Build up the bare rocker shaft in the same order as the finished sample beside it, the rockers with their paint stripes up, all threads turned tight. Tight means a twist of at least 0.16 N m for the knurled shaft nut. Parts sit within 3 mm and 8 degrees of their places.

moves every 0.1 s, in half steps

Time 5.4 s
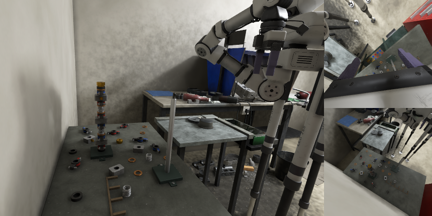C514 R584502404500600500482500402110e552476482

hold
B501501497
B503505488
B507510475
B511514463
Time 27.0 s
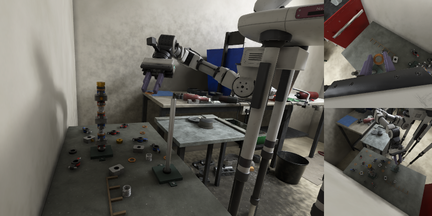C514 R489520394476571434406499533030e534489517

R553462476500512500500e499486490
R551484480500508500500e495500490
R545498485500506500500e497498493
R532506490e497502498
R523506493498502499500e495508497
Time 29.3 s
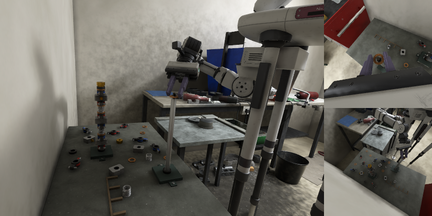C514 R508524395471571436409500541030e536490521

R500514500
R500514500
R500518500
R500530500
R500544500
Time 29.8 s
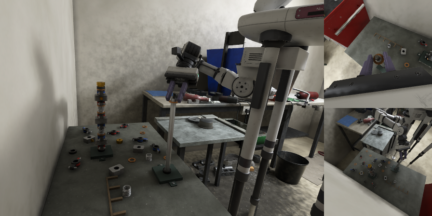C514 R508529395471571436409500541030e536492521

R500560500
R500576500
R500594500
R501606498
R501610498
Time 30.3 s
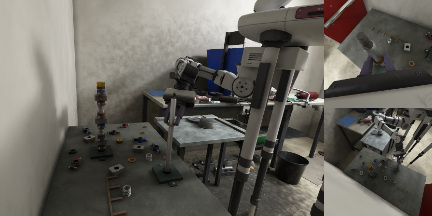C514 R508552394471571436409500541030e533502521

R500608500
R500610500500500500500
R500610500
R500606500
R500596500e502574497
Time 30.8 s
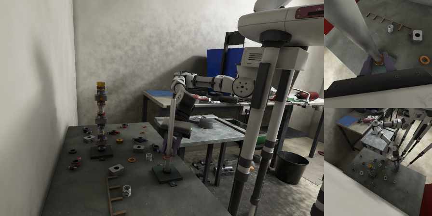C514 R508581395471571436409500541030e530524521

R501570498e502550497
R499542497
R501522498498500499500
R500510500
R498506499
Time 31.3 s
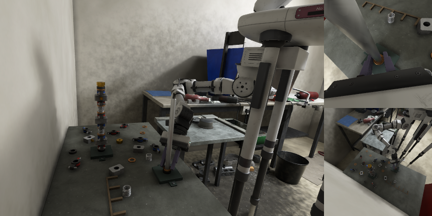C514 R508592395471571435409500541030e531533520

R500506500
hold
hold
R498506499
hold
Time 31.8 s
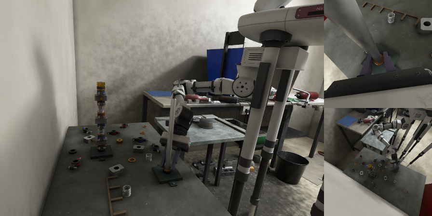C514 R508593395471570435409500541030e532534520

R498506499503500499519
hold
hold
hold
hold
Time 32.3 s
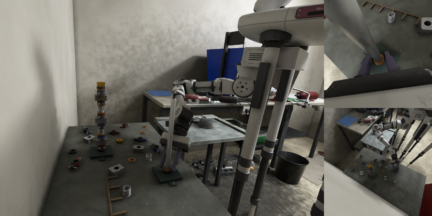C514 R508593394471571436409500541045e531534520

R500500500
R502494504
R507478519
R512460534497500501500
R516454546e529454544
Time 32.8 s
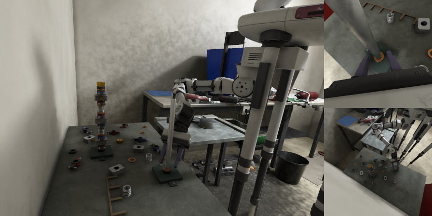C514 R510589398471570435409500541049e534531524

R513458551500500500500
R496468559500504500500
R476480568500508500500
R457490577500514500500
R443492583501518498500e551462546
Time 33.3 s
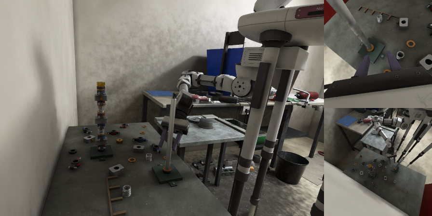C514 R507581415467570437411500546049e545519537

R436494587501524498500e550466541
R431496587500526500500e547476534
R431498584500528500500e541492528
R428500585500530500500e536500522
R427500582500532500500e529504518
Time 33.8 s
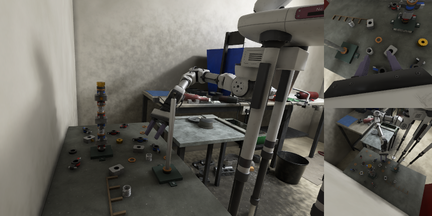C514 R489580439453570447425500566049e557514546

R426502581502532501500e520504513
R426502581502532501500
R425504583500532500500
R423506581500532500500
R422508579500530500500e497508498
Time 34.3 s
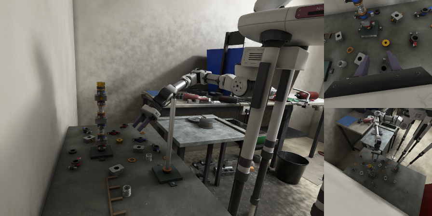C514 R470581461440571463448500585049e562517549

R424510575500528500500
R428512570502524501500
R434516560502520501500
R440518550500518500500
R452522538500514500500e481510488
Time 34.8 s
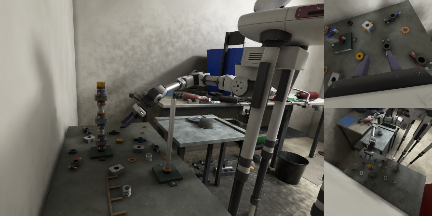C514 R451585479433571477467500594049e558521547

R462522526500510500500e483508489
R475520513e486512491
R485516505e491516492
R493508500
hold
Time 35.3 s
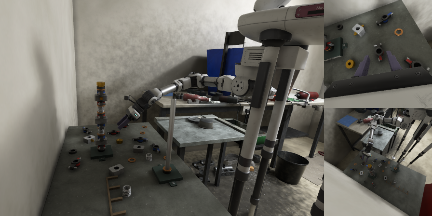C514 R445589483432571479471500596049e555523545

hold
hold
R500500500
hold
hold
R490512501
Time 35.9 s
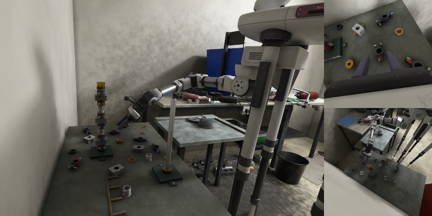C514 R445590483432571480471500596049e555524545

R479522499500498500500
R473530497
R471530494
R475524494
R484518495
